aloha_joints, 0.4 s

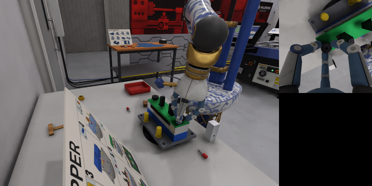R joints -10 40 29 72 -25 80 -157, 538 209 124, -5 -16 -99, -95 -28 9, 24, tips 0 -19 146, 19 12 147, -17 8 146. Torso joints 487. Base. Camera 899 411 394, -60 -67 -44, -75 66 2
[-0.170, 0.696, 0.509, 1.259, -0.428, 1.405, -2.739, 0.17, 0.000, -0.019, 0.146, 0.019, 0.012, 0.147, -0.017, 0.008, 0.146, 0.487, 0.000, 0.000, 0.000]

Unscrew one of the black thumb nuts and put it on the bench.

[-0.268, 0.672, 0.338, 1.256, -0.325, 1.383, -1.966, 0.21, 0.000, -0.022, 0.146, 0.022, 0.013, 0.147, -0.020, 0.010, 0.145, 0.487, 0.000, 0.000, 0.000]
